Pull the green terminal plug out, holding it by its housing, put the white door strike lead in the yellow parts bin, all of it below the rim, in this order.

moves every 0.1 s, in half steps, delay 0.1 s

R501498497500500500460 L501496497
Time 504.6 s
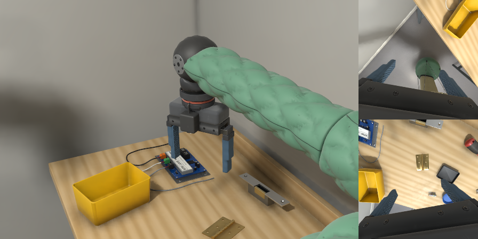C524 R504630470500600500584500446110e566590361 L387605485500600500584500446110e267530447

R497498504500502500460
R495500516500504500460
R490504537500508500460 L498498496
R483508563500512500460
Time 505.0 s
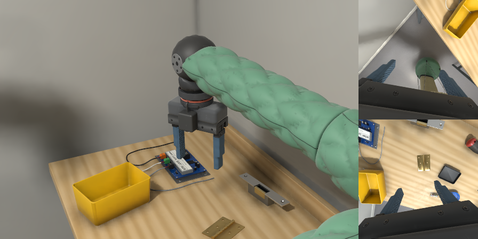C524 R503631475500600500582500443059e564590365 L387605484500600500584500446110e267530447

R477510582500516500461
R475512591502518499500e450504586
R476514593502518499500e445504586
R474514594502518499500e441508586
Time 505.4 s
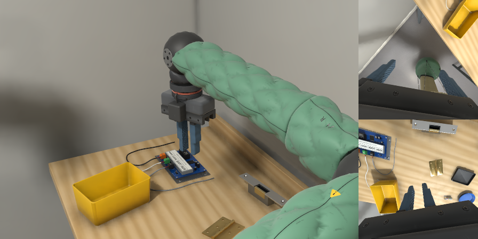C524 R498634494500600499574499433020e554590382 L387605485500600500584500446110e267530447

R473512597503520501500e436514589 L502496495
R474512599503520501500e430514587
R474514599502520499500
R473514597502520499500
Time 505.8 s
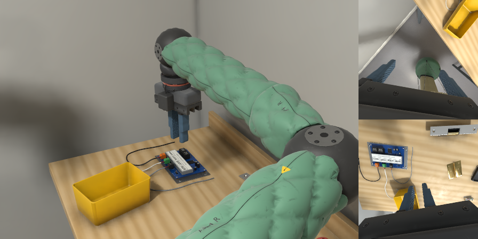C524 R492638516500600499564500423020e540592399 L387605485500600500584500446110e268530447

R471516598502518499500
R475518596502518499500
R475528591502520499500e396520582
R478540585504520498500
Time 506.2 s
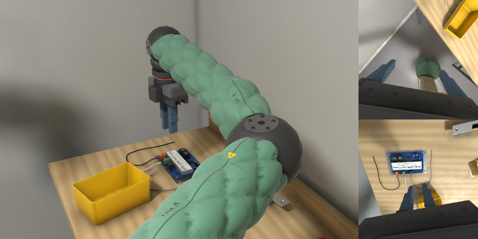C524 R486643538499600499552499414020e521595416 L387605485500600500584500446110e268530447

R485554562504518498500
R493572530502516499500
R501564506502514499500
R502544499502510499500
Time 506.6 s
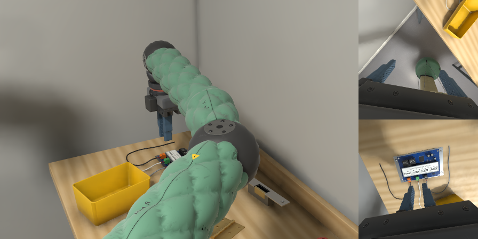C524 R483657547500600499541499409020e512603422 L387605485500600500584500446110e268530447

R501522497
hold
R498498496
hold
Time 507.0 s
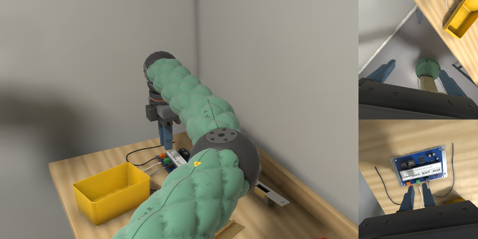C524 R483660547500600500539499408020e512604423 L387605484500600500584500446110e268530447

L501496497
hold
hold
R501494493
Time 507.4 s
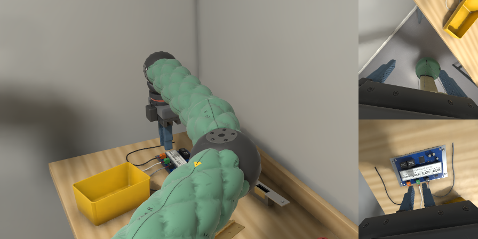C524 R483660547500600500539500408020e512604422 L387605485500600500584500446110e268530447

R501492493
hold
hold
R501498497
R499508498
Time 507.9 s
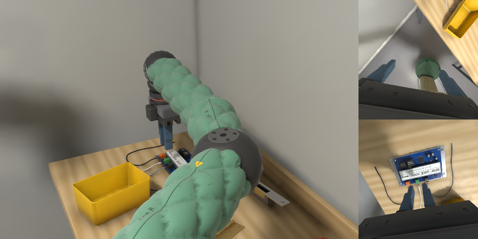C524 R484660546500600500539500408020e513604422 L387605485500600500584500446110e268530447

R498520496e482516509
R496530497e480524513
R496534497500502500500e478526514
R496534497
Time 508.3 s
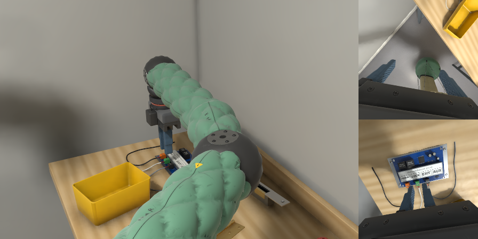C524 R483665546500600500539500408020e513607422 L387605485500600500584500446110e268530447

R499524498
R500518496
R500514496
R501506497
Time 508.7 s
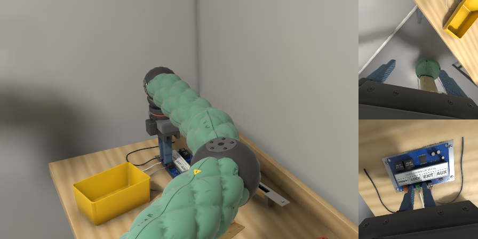C524 R483671546500600500538499408020e513610423 L387605485500600500584500446110e268530447

hold
hold
R500498496501500502479
hold
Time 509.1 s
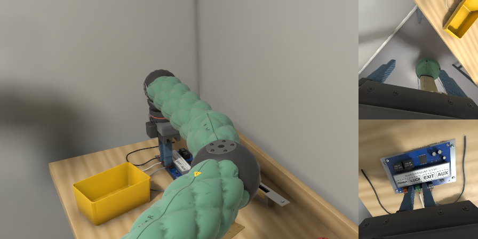C524 R483672546500600500538500408020e513610423 L387605485500600500584500446110e268530447

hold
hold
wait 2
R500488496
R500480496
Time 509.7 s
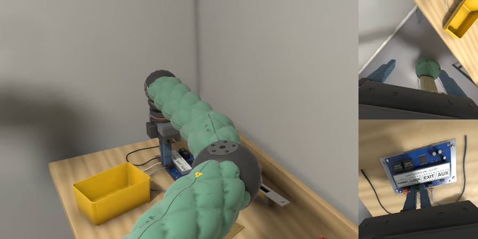C524 R483672546499600500538500408009e513610422 L387605485500600500584500446110e268530447

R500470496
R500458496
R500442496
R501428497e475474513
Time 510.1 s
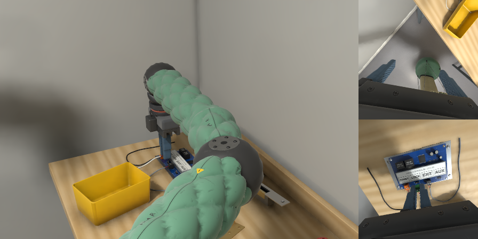C524 R483664546500600500538500408010e513607422 L387605484500600500584500446110e267530447

R502408499501500497500e475458508 L502498499
R500396496503498496500e476452510
R499388494506494490500e477446507
R500386491508490485500e479442502
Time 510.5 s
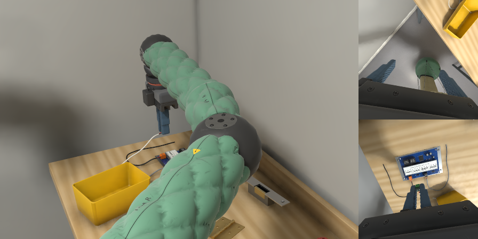C524 R483644546503600502540501408010e512594421 L387605485500600500584500446110e268530447

R498382492509488482500e477440498
R497388490510490484500e478444500
R494390485511490483500e484442495
R486398473511488483500e494444488
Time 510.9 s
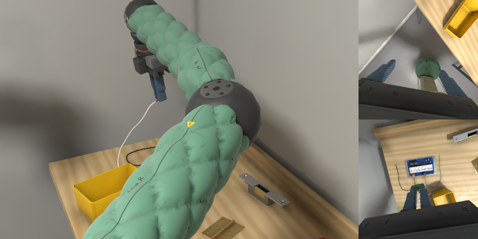C524 R482619544516598511548502412009e512579418 L387605485500600500584500446110e268530447

R475416456510490484500e505450479
R466438443508490485500
R456462432508490485500
R453482430509492486500
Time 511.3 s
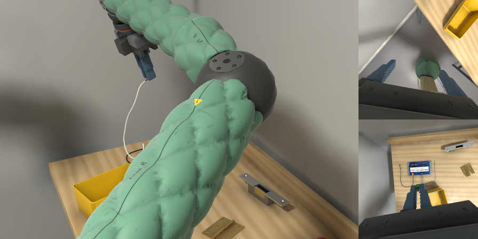C524 R475605533527594519555502416009e517567410 L387605484500600500584500446110e268530447

R448492425509492486500e519478475
R450494424508490485500e513474478
R451496426506490486500e509480482
R454496432505492488500e504482487
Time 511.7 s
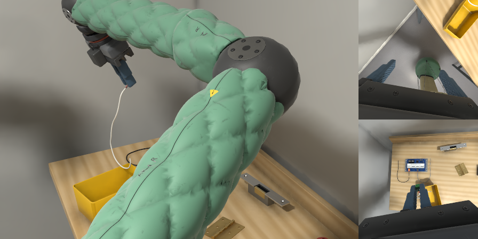C524 R464605518535589528561501421009e522560403 L387605485500600500584500446110e268530447

R466498448504496491500
R480496465504498494500
R491498482
R497498495500498500500
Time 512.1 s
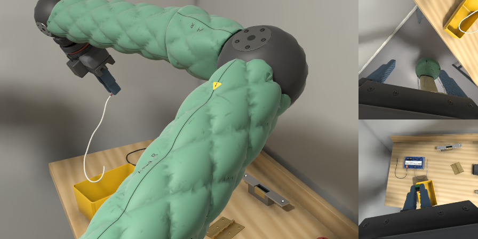C524 R458605510539586531563500422009e523557400 L387605485500600500584500446110e268530447

hold
hold
R500496496
hold
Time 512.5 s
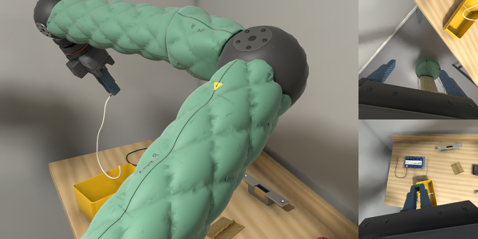C524 R458605510539587532563500423009e523558400 L387605485500600500584500446110e268530447

R498496496
R498496496
hold
hold
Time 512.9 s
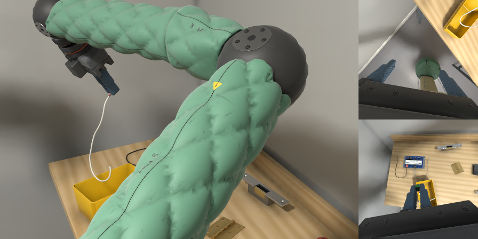C524 R458605510539587532563500423009e523558400 L387605485500600500584500446110e268530447

hold
hold
hold
hold
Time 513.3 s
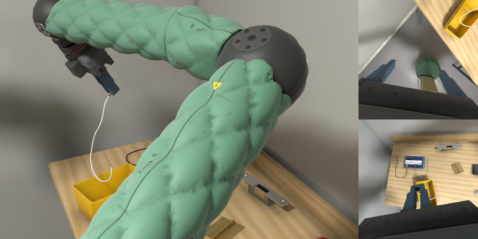C524 R458605510539587532563500423009e523558400 L387605485500600500584500446110e268530447

hold
hold
hold
hold
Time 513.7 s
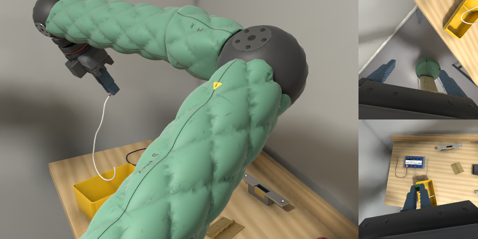C524 R458605510539587532563500423009e523558400 L387605485500600500584500446110e268530447

hold
hold
hold
hold
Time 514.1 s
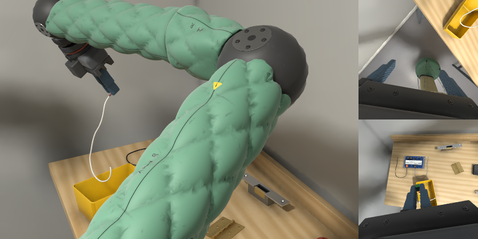C524 R458605510539587532563500423009e523558400 L387605485500600500584500446110e268530447

hold
hold
hold
hold
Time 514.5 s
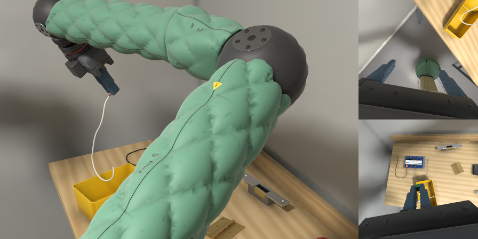C524 R458605510539587532563500423009e523558400 L387605485500600500584500446110e268530447

hold
hold
R498506492
R496520488500502500500
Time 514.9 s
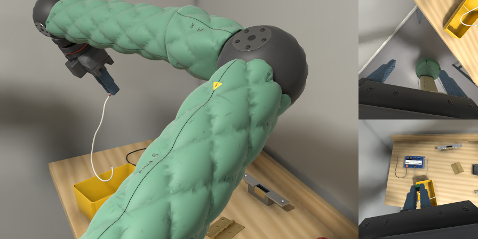C524 R458605510539587532563500423009e523558400 L387605485500600500584500446110e268530447

R496542488
R498562492e504534516
R503570496e505540518
R505572497e505542518
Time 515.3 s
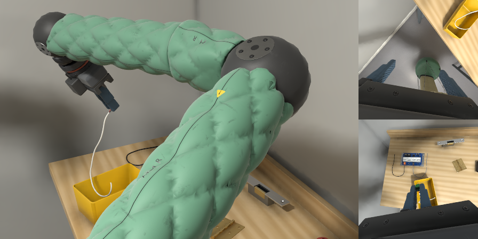C524 R457618509539587531563499422009e525563402 L387605485500600500584500446110e268530447

R508568498e506542515
R511566499e507542514
R513566500e507544514
R514562502e506542512
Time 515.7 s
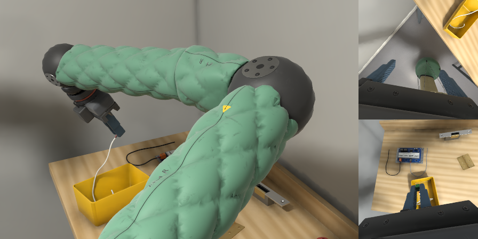C524 R459633509539587531563500422009e527570403 L387605485500600500584500446110e268530447

R515566499e506544512
R515562499501500502500e508546512
R513562495496500506500e510550511
R512560492490500512500e513552507
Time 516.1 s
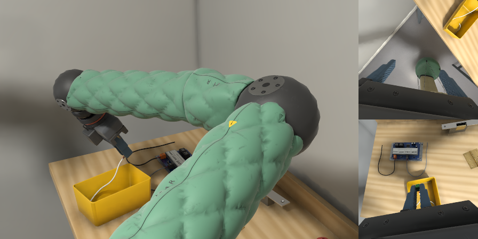C524 R462648510538588530563500422009e530579404 L387605485500600500584500446110e268530447

R511558490488500515500e515554503
R511556490489500517500e515556503
R506548490487500518500
R503538492484500522500
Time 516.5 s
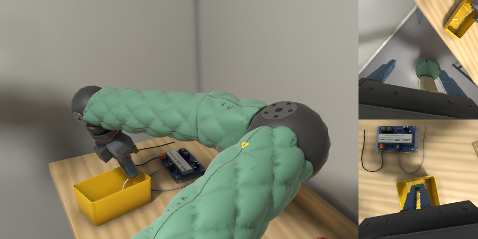C524 R464660508526594521563500422009e534588404 L387605485500600500584500446110e268530447

R504536494481500525500
R502536495480500526500
R502534495481500523500
R500530496482500523500
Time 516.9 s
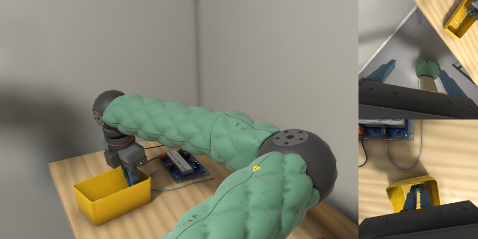C524 R465669507509599507563500422009e537600404 L387605485500600500584500446110e268530447

R501520497489500517500
R501510497494500510500
R501502497497500504500e491506509
R500498496498500501500e491504509
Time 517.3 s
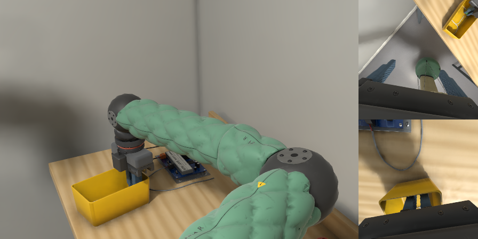C524 R465672507500600500563500422009e537604404 L387605485500600500584500446110e268530447

hold
hold
hold
hold
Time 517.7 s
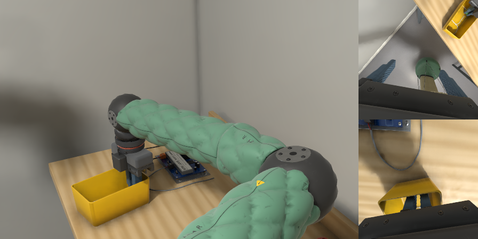C524 R465672507500600500563500422009e537604404 L387605485500600500584500446110e268530447

R500496500
hold
hold
R501498497
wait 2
R501496497500500500516
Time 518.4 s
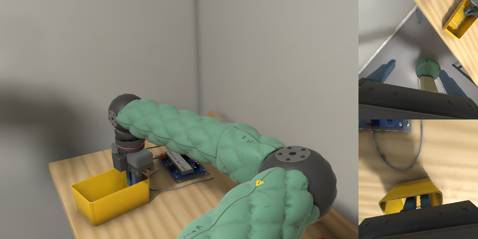C524 R465672508500600500563500422009e537604404 L387605485500600500584500446110e268530447

hold
hold
hold
hold
hold
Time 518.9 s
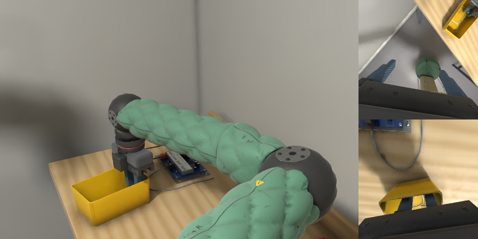C524 R465672508500600500563500422025e537604404 L387605485500600500584500446110e268530447

R501490497
R501480497
R501458497
R499434498
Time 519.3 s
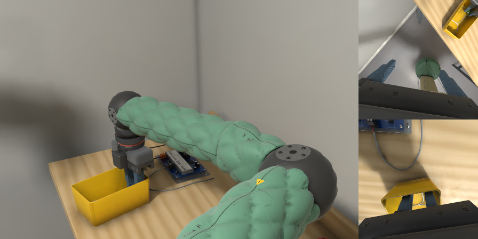C524 R465668508500600500563500422025e537602404 L387605485500600500584500446110e268530447

R499414498e490462503
R500404496e488456504
R501400497e487458505
R501406497e487462505
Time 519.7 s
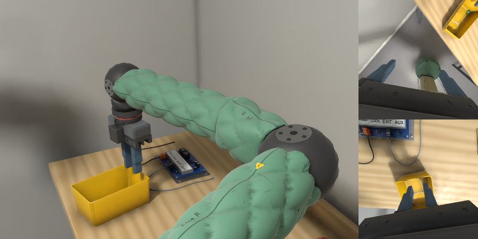C524 R465648508500600500563500422025e536592403 L387605485500600500584500446110e268530447

R500428496e486474507
R501450497e489484505
R501474497
R501486497
